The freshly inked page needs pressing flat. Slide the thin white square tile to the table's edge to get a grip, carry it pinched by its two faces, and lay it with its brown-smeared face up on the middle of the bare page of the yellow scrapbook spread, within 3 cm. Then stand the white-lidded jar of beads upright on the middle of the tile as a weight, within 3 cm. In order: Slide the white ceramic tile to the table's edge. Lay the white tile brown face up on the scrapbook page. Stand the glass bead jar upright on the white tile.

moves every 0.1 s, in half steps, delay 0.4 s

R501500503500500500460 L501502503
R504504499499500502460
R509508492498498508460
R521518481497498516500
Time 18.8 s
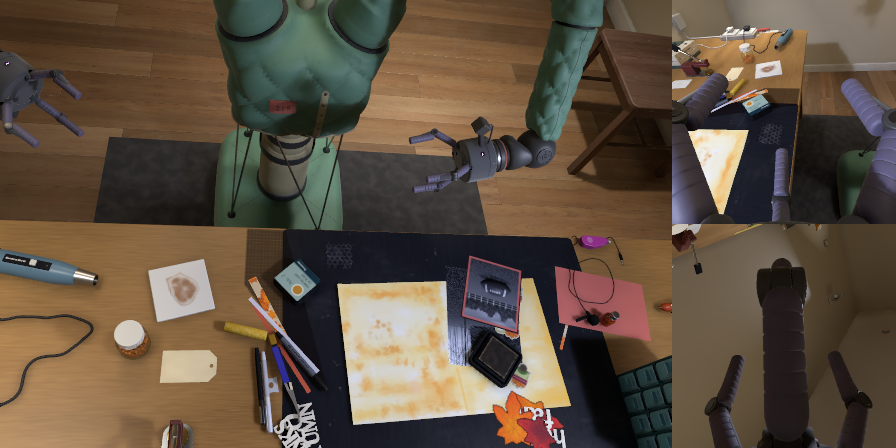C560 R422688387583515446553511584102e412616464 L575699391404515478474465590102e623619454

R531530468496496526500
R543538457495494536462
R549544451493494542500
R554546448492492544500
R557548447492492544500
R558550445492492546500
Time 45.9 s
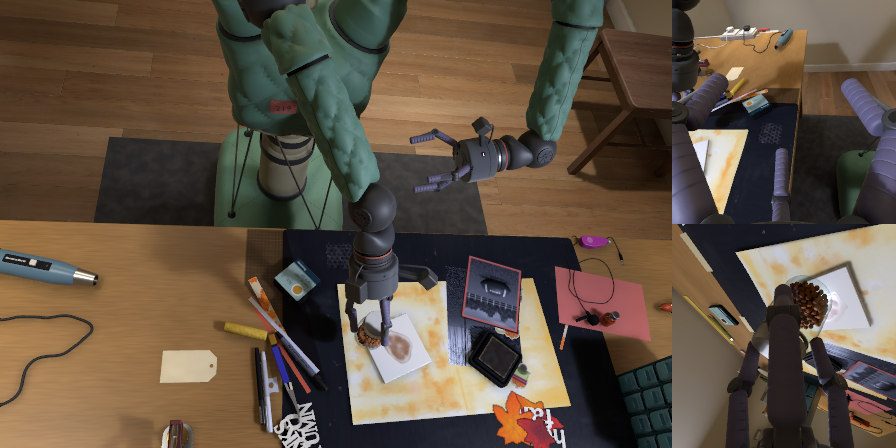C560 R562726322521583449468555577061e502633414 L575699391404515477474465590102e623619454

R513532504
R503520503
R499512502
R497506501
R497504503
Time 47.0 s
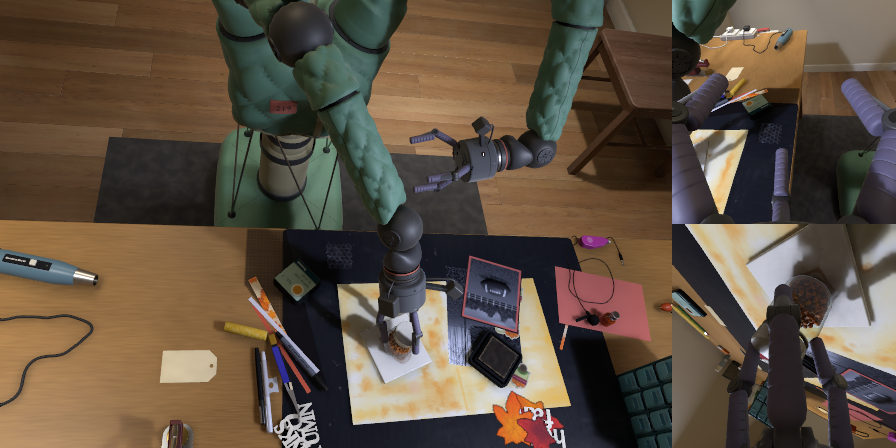C560 R577739323524583450463556575061e513647412 L575699391404515478474465590102e623619454

R499500502500500500533
hold
hold
hold
R497498503
R496492507
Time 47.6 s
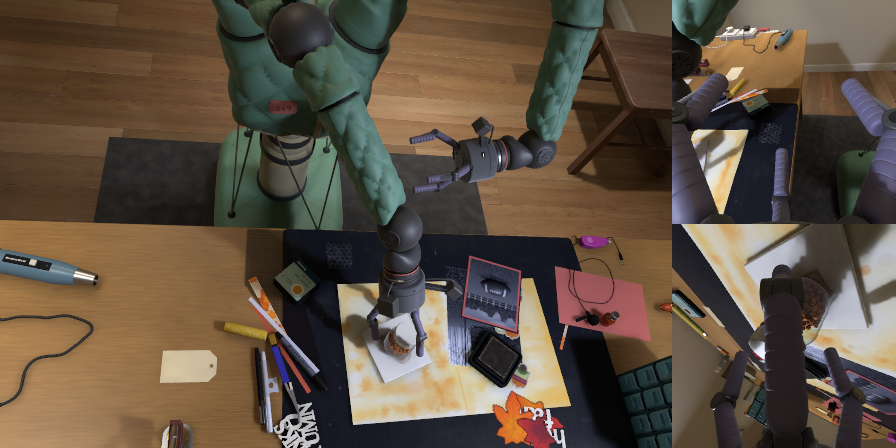C560 R577740323524583450463555575101e513647412 L575699391404515478474465590102e623619454

R492484512
R489468522
R484454531
R477440539
R469434543
R458432547
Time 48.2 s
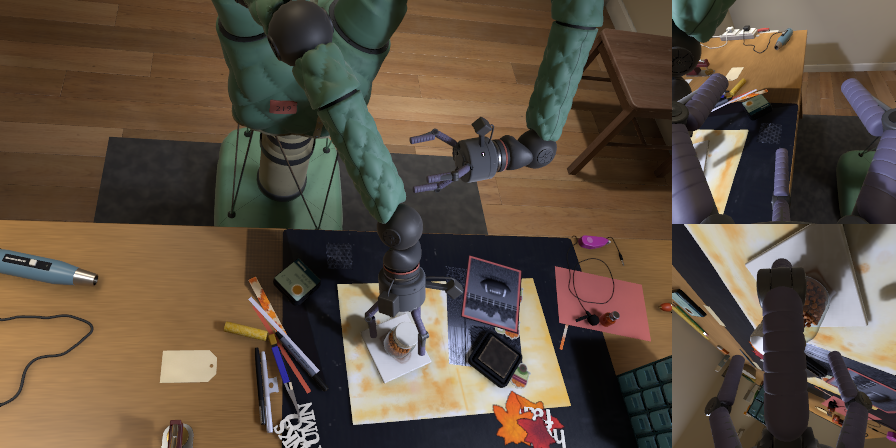C560 R577739323524583450463555575102e513646413 L575699391404515478474465590102e623619454

R444434549
R432438548
R429448544
R438462535
R455474528
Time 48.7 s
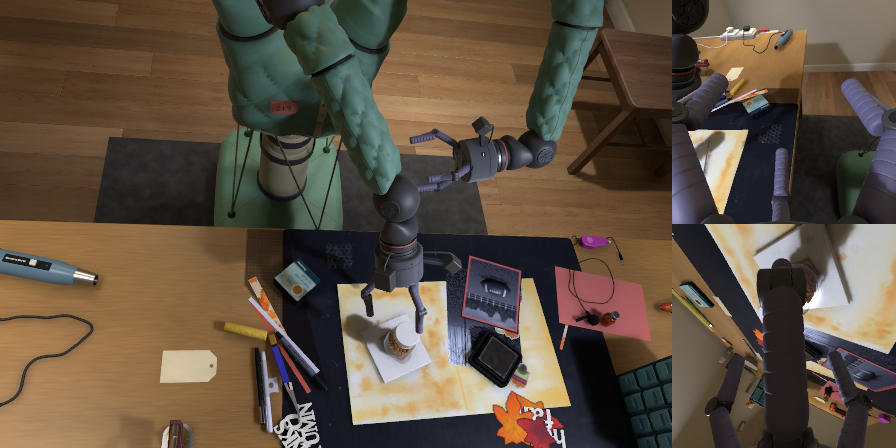C560 R572727331524583450463556574102e507631417 L575699391404515478474465590102e623619454

R474486517
hold
hold
hold
R497502501
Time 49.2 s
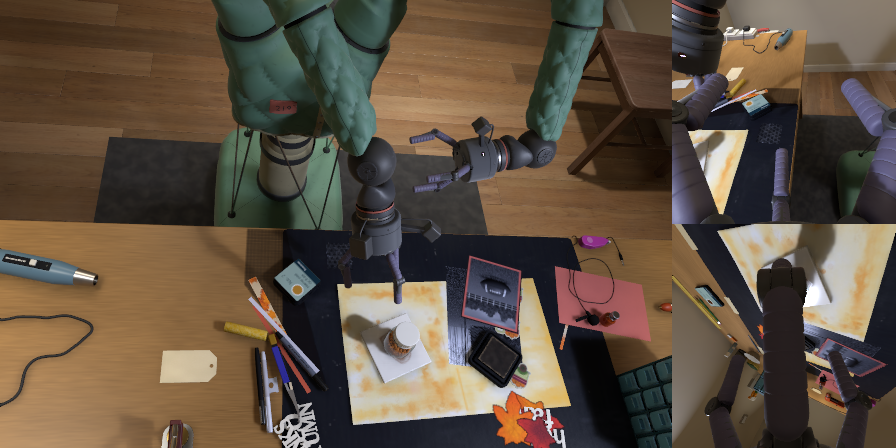C560 R559716339524583450463556574102e496616423 L575699391404515478474465590102e623619454

hold
hold
hold
R496500501
hold
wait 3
